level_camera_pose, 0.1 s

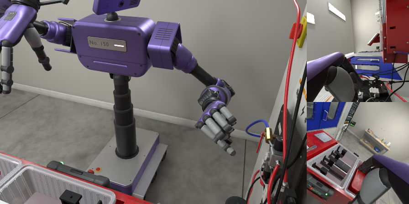R -463 355 777, 0 100 0, -36 0 -93, 168, tips 26 -18 216, 37 182 218, 7 183 219, -22 184 213, -49 181 180. L 292 600 647, 45 28 -85, 65 55 52, 0, tips 37 -77 141, 30 -82 217, 11 -76 130, -17 -70 116, -39 -68 105. Camera 1680, 0 52 86, 100 0 0
R384589444500600500464500407168t500500500i500500500m500500500r500500500l500500500 L573650412545528415565555552000t500500500i500500500m500500500r500500500l500500500

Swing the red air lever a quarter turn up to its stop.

L572651414548513413570553547000i500498501
